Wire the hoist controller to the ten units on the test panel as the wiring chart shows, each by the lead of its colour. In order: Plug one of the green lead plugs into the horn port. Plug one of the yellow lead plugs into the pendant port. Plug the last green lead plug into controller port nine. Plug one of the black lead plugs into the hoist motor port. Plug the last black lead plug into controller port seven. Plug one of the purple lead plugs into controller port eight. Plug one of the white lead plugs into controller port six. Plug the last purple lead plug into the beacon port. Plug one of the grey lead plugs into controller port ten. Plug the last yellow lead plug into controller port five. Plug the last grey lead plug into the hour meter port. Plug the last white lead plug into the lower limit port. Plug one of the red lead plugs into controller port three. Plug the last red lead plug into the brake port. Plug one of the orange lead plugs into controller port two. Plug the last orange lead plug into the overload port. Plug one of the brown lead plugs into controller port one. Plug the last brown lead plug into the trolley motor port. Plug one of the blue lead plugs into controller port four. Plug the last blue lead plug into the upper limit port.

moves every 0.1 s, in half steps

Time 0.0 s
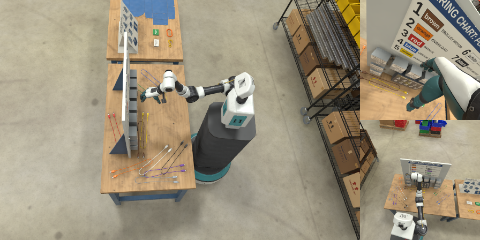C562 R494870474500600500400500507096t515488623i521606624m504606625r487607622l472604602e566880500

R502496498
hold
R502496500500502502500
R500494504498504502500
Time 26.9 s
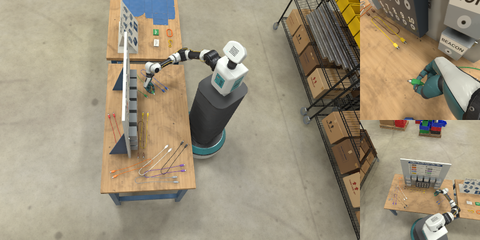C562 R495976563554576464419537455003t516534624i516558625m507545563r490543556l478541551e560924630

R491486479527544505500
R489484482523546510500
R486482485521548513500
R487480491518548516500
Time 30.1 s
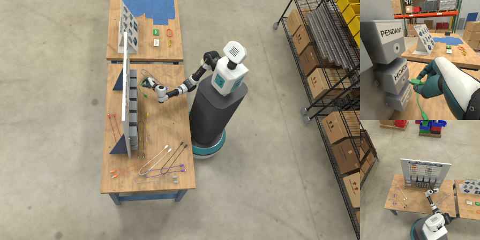C562 R475949563432571516495474596004t516533625i516559626m507545565r490543558l478541553e574949568

R493496496501504496500
R494496498
R494496500
R493496499
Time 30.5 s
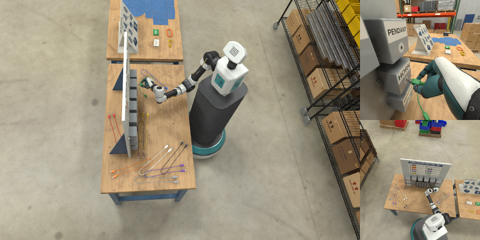C562 R474949562434573518496473596004t516533625i516559626m507545565r490543558l478541553e572948566

R494496498
R494496498
Rt501506498i500493498
Rt502508497i501491497r500500499l500500499
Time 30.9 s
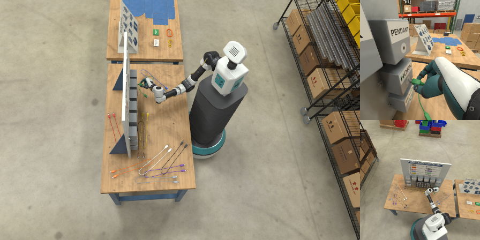C562 R472949562434573518496473596004t515534624i516559625m507545565r490543558l478541553e571947566

Rt502509497i502490497m500500499
Rt502510497i502489496
Rt502515495i502484494
Rt504526490i505474488l501500500
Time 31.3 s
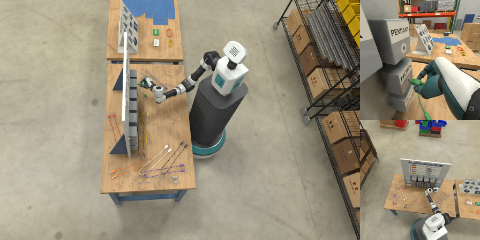C562 R472949562434573518496473596003t515534624i516559625m507545564r490543557l478541552e571947566

Rt505533484i507468482
R496496499t505533484i507467482
R493498496t505533484r500501499l500500499
R490498494m500501499
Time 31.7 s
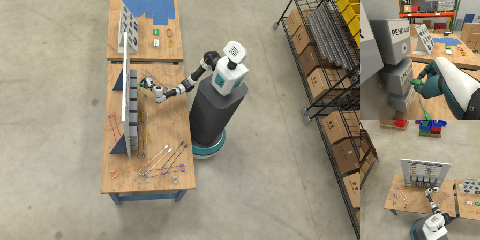C562 R472949562434573518496473596001t515535624i516558625m507545564r490543557l478541552e570947566

R487498494
R485498493
R482500493
R481502492
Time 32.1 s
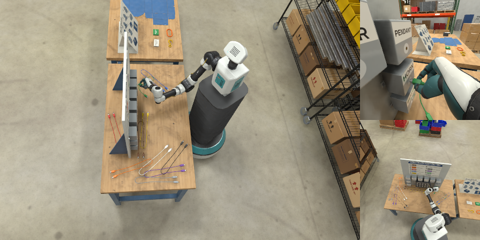C562 R471949562434573518497473596002t514536623i516559625m507546563r490543556l478541551e569946565

R481502492
hold
Rt505532484l500501500
R494498495
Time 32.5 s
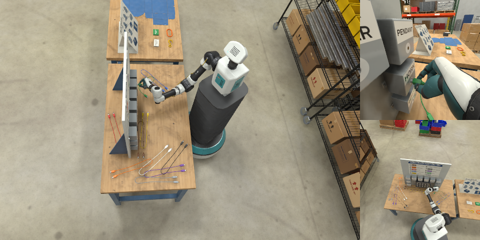C562 R470949562434573519497473596001t514536623i516560625m507546563r490543556l478542551e568945565

R500498497
R506498500
R510498501
R510496501
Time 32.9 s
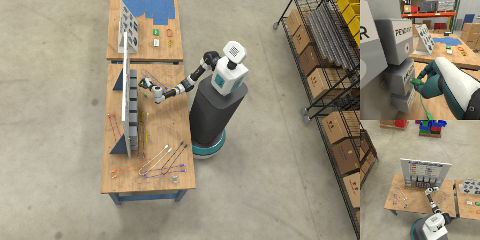C562 R470949562434573518496473596002t515536623i516559625m507546563r490543556l478542551e569946566

hold
hold
R506494500
hold
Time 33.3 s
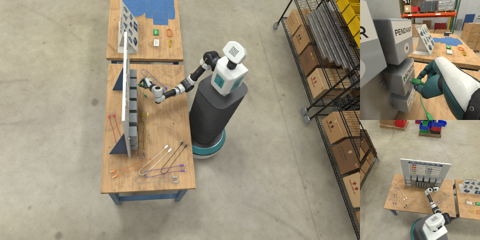C562 R470949562434573518496473596002t516536624i516559625m507546563r490543556l478542551e570947566

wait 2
Rt502528487i506471485
Rt501512496i502487496
Rt500499500i500501500
Rt500497500i500503500
Rt500496500i500504500
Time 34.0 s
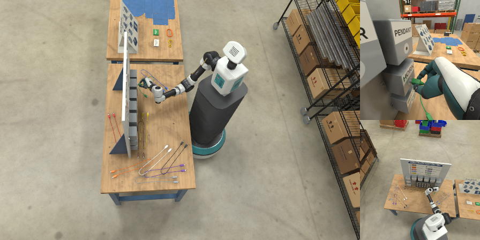C562 R471949562434573518496473596005t516533624i516561626m507546563r490543556l478542551e570947566

Rt500491500i500508500m500498503r500498503l501498502
Ri499506500m500499504r500499503l500499502
Rt499495500m500499507r500498506l500499504
Rm499500506r500499504l500499503
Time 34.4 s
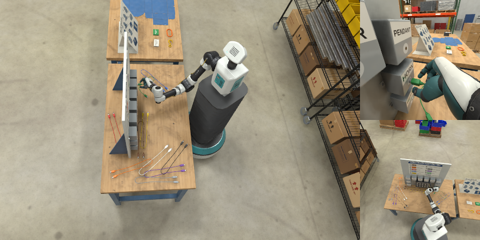C562 R471949562434573518496473596016t516525624i515568625m507544566r490542559l478541553e570947566

Rm499500502r500500504l501498504
Rm500500502r500500502l501499503
Rm500500502r500500502l501500504
Rr500500502l500500502
